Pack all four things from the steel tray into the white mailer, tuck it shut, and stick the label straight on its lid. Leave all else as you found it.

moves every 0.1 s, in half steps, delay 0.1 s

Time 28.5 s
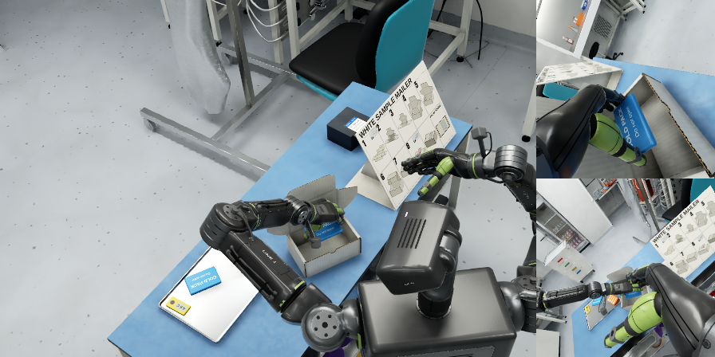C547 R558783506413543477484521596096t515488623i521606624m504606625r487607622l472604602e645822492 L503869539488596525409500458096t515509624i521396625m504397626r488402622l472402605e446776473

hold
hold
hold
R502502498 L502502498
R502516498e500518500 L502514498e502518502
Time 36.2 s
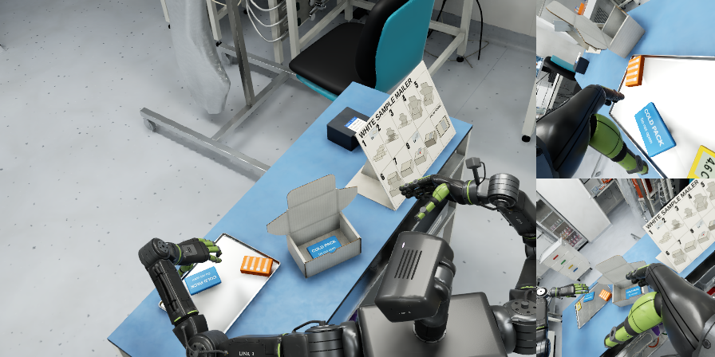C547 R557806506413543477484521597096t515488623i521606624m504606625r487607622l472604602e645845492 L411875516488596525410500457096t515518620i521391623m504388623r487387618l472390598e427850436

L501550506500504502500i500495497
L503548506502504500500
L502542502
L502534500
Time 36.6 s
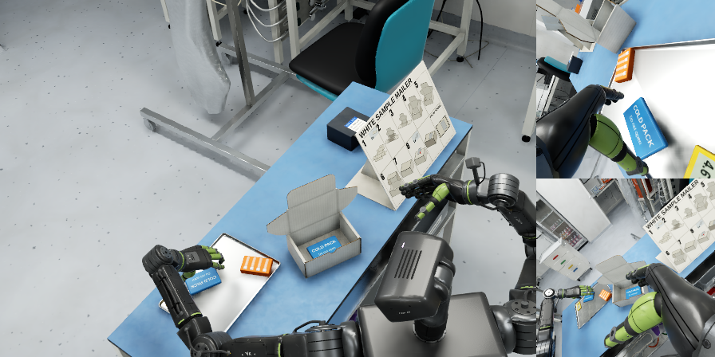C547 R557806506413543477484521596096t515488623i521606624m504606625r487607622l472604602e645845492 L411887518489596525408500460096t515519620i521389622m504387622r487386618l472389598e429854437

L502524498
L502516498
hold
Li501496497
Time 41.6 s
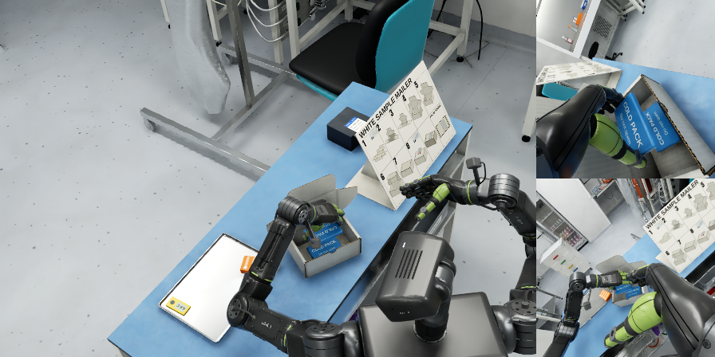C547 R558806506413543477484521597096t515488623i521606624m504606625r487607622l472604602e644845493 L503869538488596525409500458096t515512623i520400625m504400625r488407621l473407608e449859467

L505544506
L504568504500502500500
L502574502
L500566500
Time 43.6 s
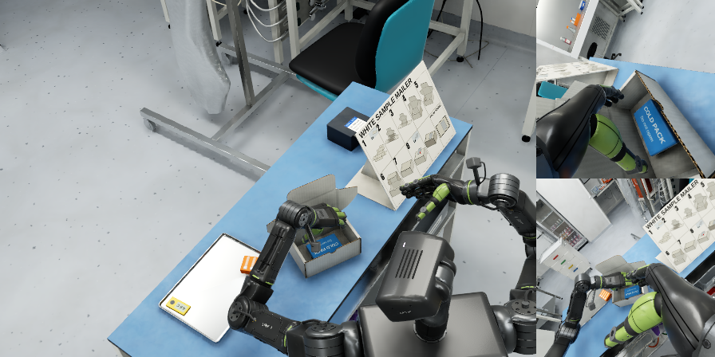C547 R558806506413543477484521596096t515488623i521606624m504606625r487607622l472604602e644845493 L503872539489596526408500460096t515516620i521390621m504389623r487390619l473395602e449862465

L408476462508536501500e452486452
L394492459508542499500i500500501
L390500462510542499500
L389506468508540501500
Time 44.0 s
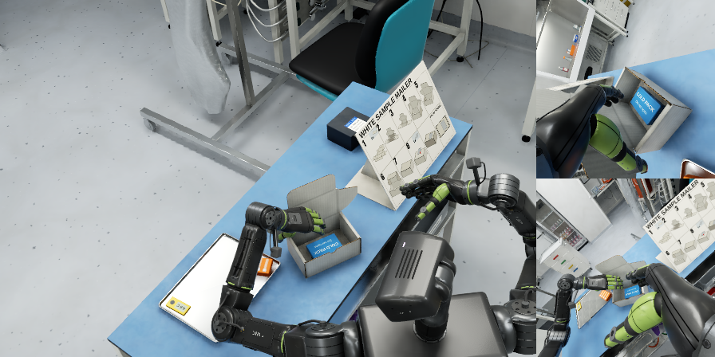C547 R557806506413543477484521597096t515488623i521606624m504606625r487607622l472604602e644845492 L483867532497594534401501487096t515516620i521389622m504389623r487389619l472391599e440857457

L389512474506538503500i500501500
L390516480506534501500
L400518485506528501500
L423516489504522502500
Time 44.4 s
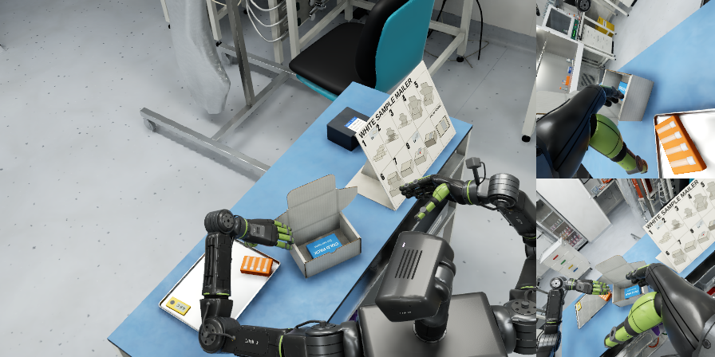C547 R557806506413543477484521597096t515488623i521606624m504606625r487607622l472604602e644845492 L460870527506592539401501514096t515516620i521390622m504389623r487389619l472391599e433853448

L449510492502514502500
hold
L498498498
hold
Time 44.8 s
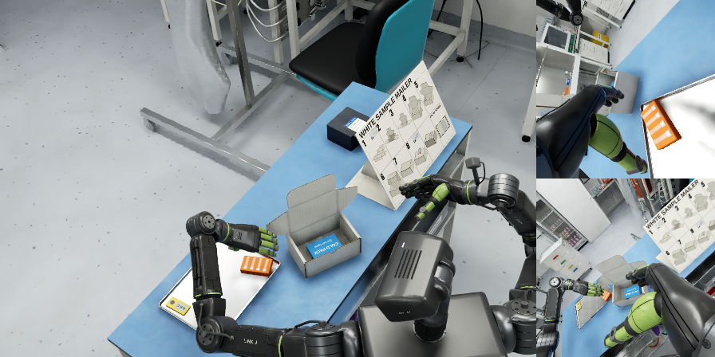C547 R557806506413543477484521596096t515488623i521606624m504606625r487607622l472604602e644845492 L451872526509591540403500522096t515516620i521390622m504389623r487389619l472391599e432852447

hold
L502514500t500496502i500505502m500505502r500504502l500505503
L504530504
L507544505t500497502i500504502m500504502
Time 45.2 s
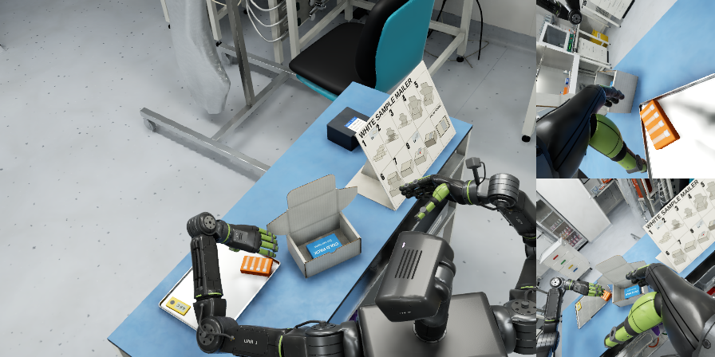C547 R557806506413543477484521597096t515488623i521606624m504606625r487607622l472604602e644845492 L451874526509591539402500522096t515515621i521393623m504392624r487391620l472394601e432852447

L507550505i500499500m500499500r500502501
L504548504t500493502i500502501m500502501
L502542502t500498501i500501501m500501500
L502534500t500493502i500502501m500502501
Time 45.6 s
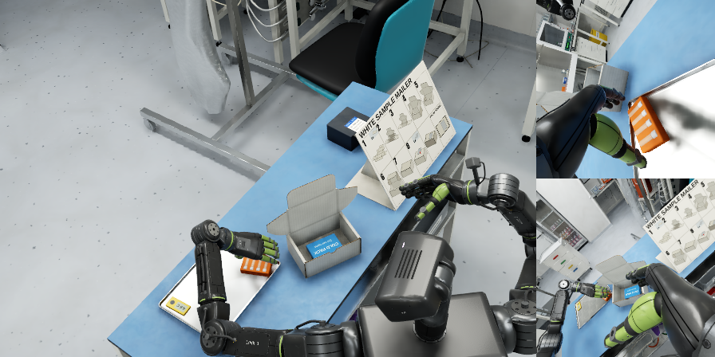C547 R557806506413543477484521596096t515488623i521606624m504606625r487607622l472604602e644845492 L452885527509591539402500522096t515509624i521395624m504394625r487394622l472396602e434856447

L500526500t500502499i500500501m500500499l501502501
L492514501m500499500
L488506501t500504499m500499500
L486502501
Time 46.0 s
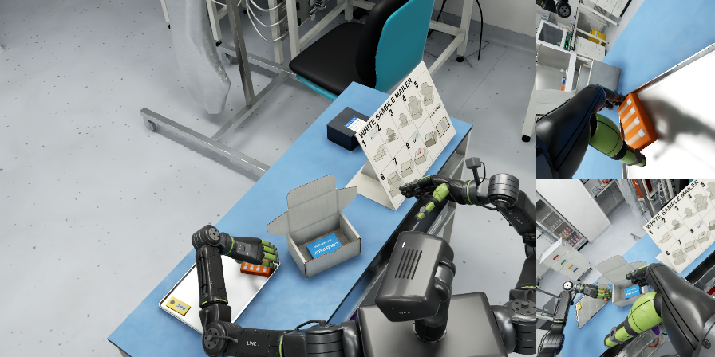C547 R557806506413543477484521597096t515488623i521606624m504606625r487607622l472604602e644845492 L450890528509591540402500522096t515510623i521396625m504394625r487394622l473398603e435858447

L488506501
L490506501i500499500
L492506501
hold
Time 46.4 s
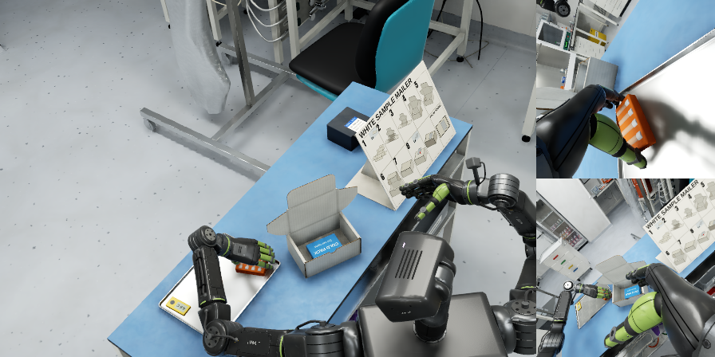C547 R557806506413543477484521597096t515488623i521606624m504606625r487607622l472604602e644845492 L448892528509591539402500522096t515511623i521395625m504394625r487394622l473398603e435857447

hold
hold
Lt500489501i500510501m500512500r500512500l500504503
hold
Lt500497501i500503501m500511500r500510500
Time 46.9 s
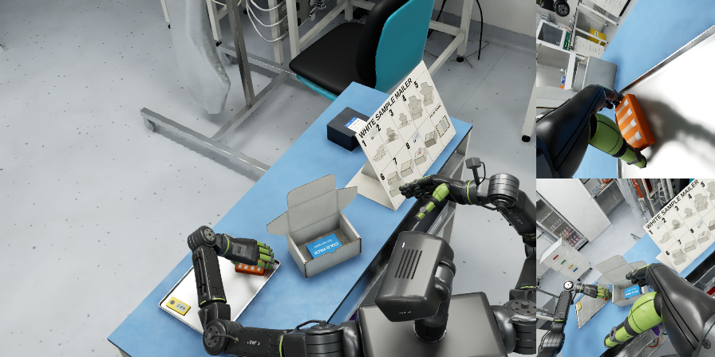C547 R557806506413543477484521596096t515488623i521606624m504606625r487607622l472604602e644845492 L447892529509591540402500522095t515508624i521398625m504398626r487398622l473399604e435857448

Lt500497501i500500501m500496500r500499500l500502501
Lt500490502i500502501m500496500
Lt500485502i500506501
L502492498t500489502m500501500
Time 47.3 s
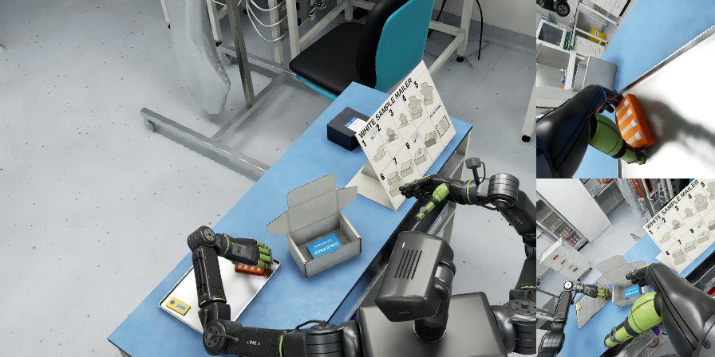C547 R557806506413543477484521596096t515488623i521606624m504606625r487607622l472604602e644845492 L447892529509591540402500522091t515505625i521399625m504400626r487404622l473403606e435857448

L502484498i500509501m500503500r500501500l500501501
L501468490t500491501
L502448476t501490501
L511432465500498500500
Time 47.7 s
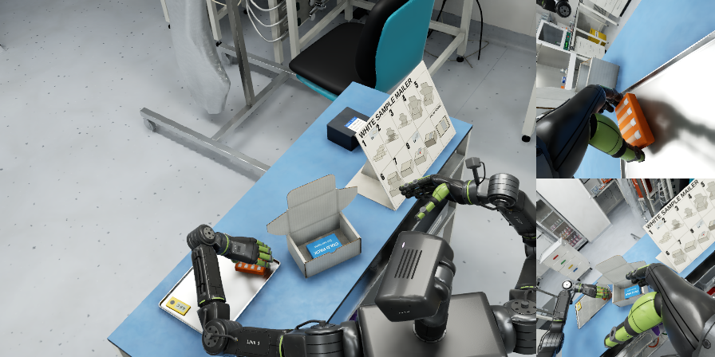C547 R557806506413543477484521596096t515488623i521606624m504606625r487607622l472604602e644845492 L447889528509591540402500522088t515503625i521401625m504400625r487404622l473404607e434857447

L525424462500492500500
L547430468500482500500
L572438476500470500500
L587446486500464500500e488490475
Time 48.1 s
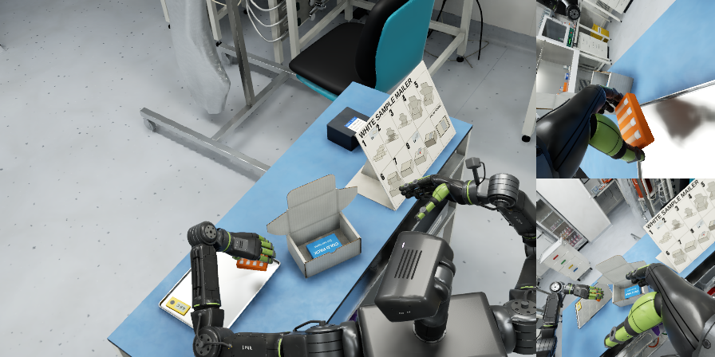C547 R557806506413543476484521597096t515488623i521606624m504606625r487607622l472604602e644845492 L452875521505591540401499515087t515503625i521401625m504400625r487404622l473405607e430853440

L594454496500464498500
L597464509502466498500
L598476523502468498500
L598490536500472498500
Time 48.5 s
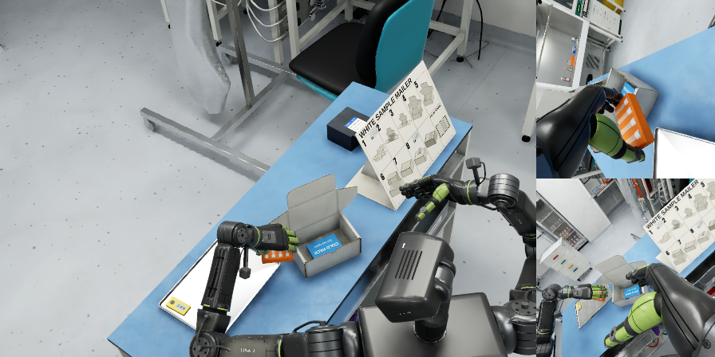C547 R557806506413543477484521596096t515488623i521606624m504606625r487607622l472604602e644845493 L469866520496591540400499492087t515503625i521401625m504400625r487404622l473405607e429852438

L594500546500476498500
L591506550500478500500
L589510550502478500500
L580508545502480500500
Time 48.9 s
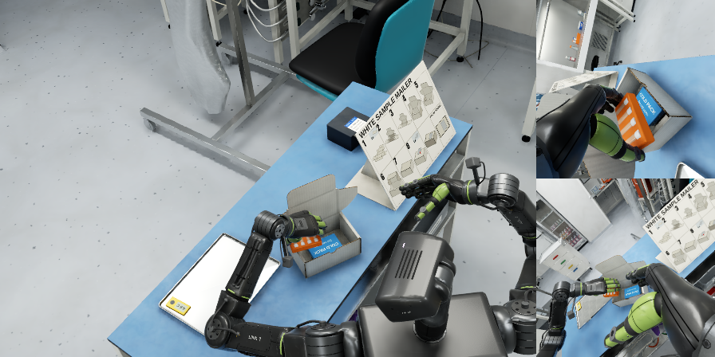C547 R557806506413543477484521596096t515488623i521606624m504606625r487607622l472604602e644845493 L491865530487592538405499470087t515503625i521401625m504400625r487404622l473405607e438857454

L563506537502484500500
L540504523500490500500
L519500508
hold
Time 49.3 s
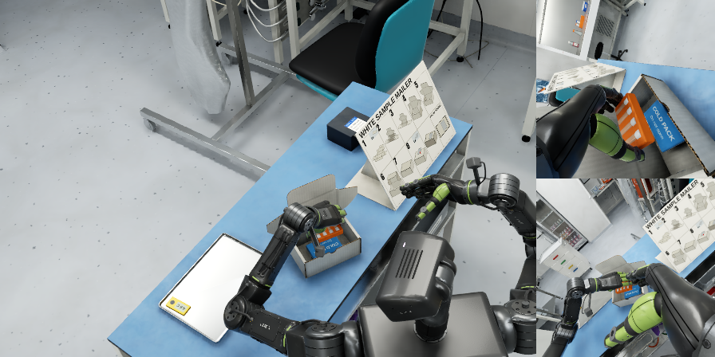C547 R558806506413543477484521596096t515488623i521606624m504606625r487607622l472604602e644845493 L505867538483591537409499458087t515503625i521401625m504400625r487404622l473405607e448860465

L498498498502500500500
hold
L500498498
hold
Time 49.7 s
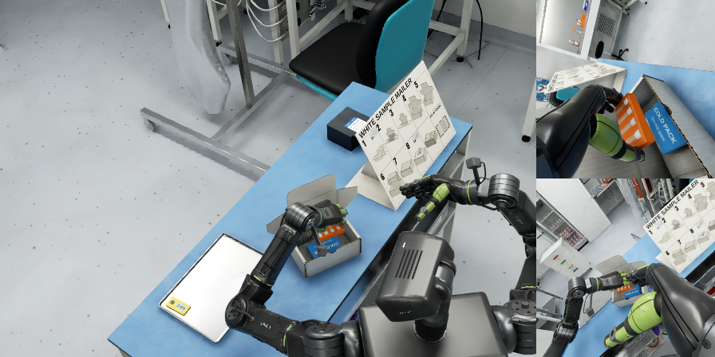C547 R558806506413543477484521597096t515488623i521606624m504606625r487607622l472604602e644845493 L505867538483591537409500458087t515503625i521401625m504400625r487404622l473405607e448860465

hold
L500500498
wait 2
L500498498
hold
L500502498
L496526500
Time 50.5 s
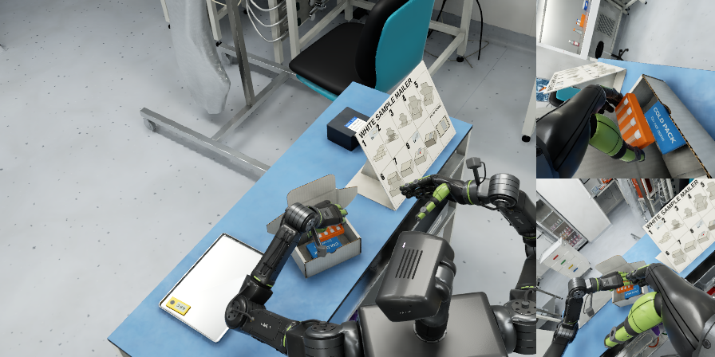C547 R558806506413543477484521596096t515488623i521606624m504606625r487607622l472604602e644845493 L505867538483591537409500458087t515503625i521401625m504400625r487404622l473405607e448860465

L490550503
L492562503
L498560500
L500550498
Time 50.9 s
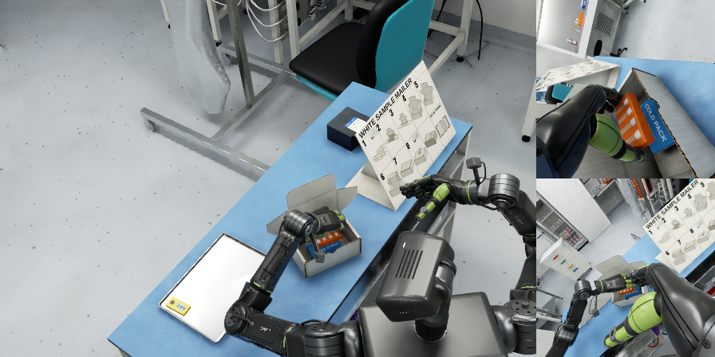C547 R558806506413543477484521596096t515488623i521606624m504606625r487607622l472604602e644845493 L504877539483591537409500458087t515503625i521401625m504400625r487404622l473405607e447863461

L500538498
L502518498
L502504498
hold
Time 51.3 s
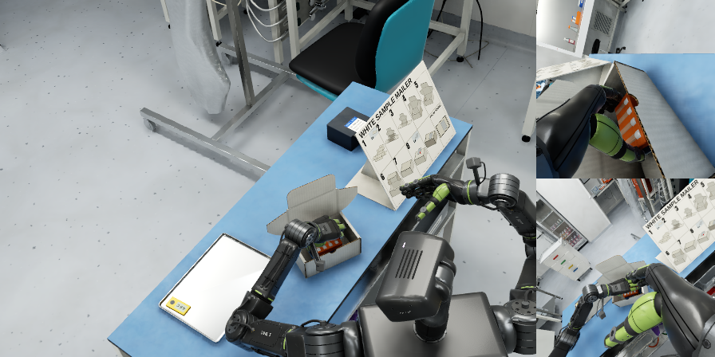C547 R558806506413543477484521596096t515488623i521606624m504606625r487607622l472604602e644845493 L503885539483591537409500458087t515503625i521401625m504400625r487404622l473405607e447867457

Lt500491502i499508502
Lt500493501i499506501
Lt500498500i500502500m500501500l500499500
L500494498t500501500i500499500m500499500r500499500
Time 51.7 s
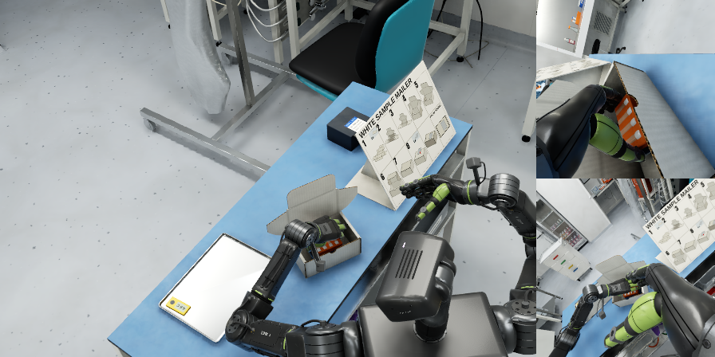C547 R558806506413543477484521596096t515488623i521606624m504606625r487607622l472604602e644845493 L504885539483591537409500458088t515504625i521401625m504400625r487404622l473405607e447867457

L500486498t500503500i500497500m500496500r500496500l500497499
L502476498t500504500i500495500m500494500r500494500l500496498
L502458498t500505499i500496500r500491500l500492496
L498442496i500497499l499493496
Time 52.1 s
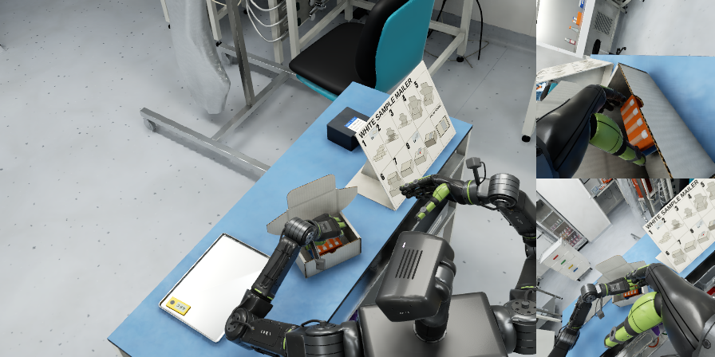C547 R558806506413543477484521596096t515488623i521606624m504606625r487607622l472604602e644845493 L504882539483591537409500458096t515508624i521396625m504395625r487399622l473403606e447866458

L487432487498498500500
L470432477498496498500e484476501
L444454459498492496500t500501500i500497499
L423484443498488496500
